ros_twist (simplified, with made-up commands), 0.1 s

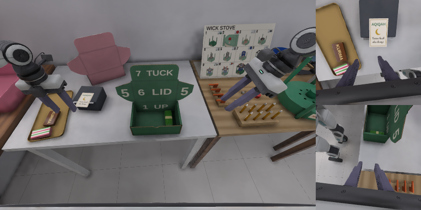R 469 -269 173, -1 42 -91, 100 2 0, 40. L 487 400 111, -1 -1 -100, 7 -100 1, 62. Base. Head 0 52. Camera 145 0 568, 62 0 -78, 0 -100 0

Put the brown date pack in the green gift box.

right_twist: {linear: {x: 0.000, y: 0.000, z: 0.000}, angular: {x: 0.00, y: 0.00, z: 0.00}}
right_gripper: {position: 0.040}
left_twist: {linear: {x: 0.047, y: 0.300, z: -0.022}, angular: {x: 0.00, y: 0.00, z: 0.00}}
left_gripper: {position: 0.062}
cmd_vel: {linear: {x: 0.000, y: 0.000}, angular: {z: 0.00}}
head: {pan: 0.00, tilt: 0.00}
